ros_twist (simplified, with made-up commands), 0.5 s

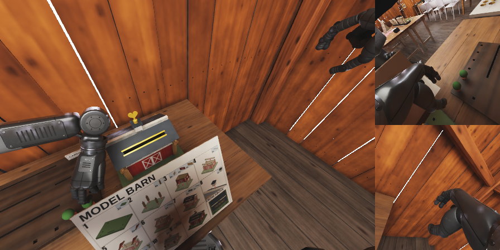R 406 -370 1291, 50 9 -86, 85 15 50, 51, tips 15 14 124, 24 80 125, 6 80 125, -10 40 66, -22 39 60. L 266 288 968, 1 23 -97, 100 -4 0, 48, tips 15 -15 124, 24 -79 126, 6 -78 125, -10 -40 66, -22 -39 60. Base. Head -4 46. Camera 77 -6 1430, 68 -5 -73, -7 -100 0

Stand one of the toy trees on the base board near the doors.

right_twist: {linear: {x: -0.001, y: 0.001, z: 0.001}, angular: {x: 0.00, y: 0.00, z: 0.00}}
right_gripper: {position: 0.051}
right_thumb: {thumb_x: 0.000, thumb_y: 0.000, thumb_z: 0.000}
right_index: {index_x: 0.000, index_y: 0.000, index_z: 0.000}
right_middle: {middle_x: 0.000, middle_y: 0.000, middle_z: 0.000}
right_ring: {ring_x: 0.000, ring_y: 0.000, ring_z: 0.000}
right_little: {little_x: 0.000, little_y: 0.000, little_z: 0.000}
left_twist: {linear: {x: -0.038, y: 0.083, z: -0.116}, angular: {x: 0.04, y: 0.00, z: -0.48}}
left_gripper: {position: 0.048}
left_thumb: {thumb_x: 0.000, thumb_y: 0.000, thumb_z: 0.000}
left_index: {index_x: 0.000, index_y: 0.000, index_z: 0.000}
left_middle: {middle_x: 0.000, middle_y: 0.000, middle_z: 0.000}
left_ring: {ring_x: 0.000, ring_y: 0.000, ring_z: 0.000}
left_little: {little_x: 0.000, little_y: 0.000, little_z: 0.000}
cmd_vel: {linear: {x: 0.000, y: 0.000}, angular: {z: 0.000}}
head: {pan: 0.00, tilt: 0.00}
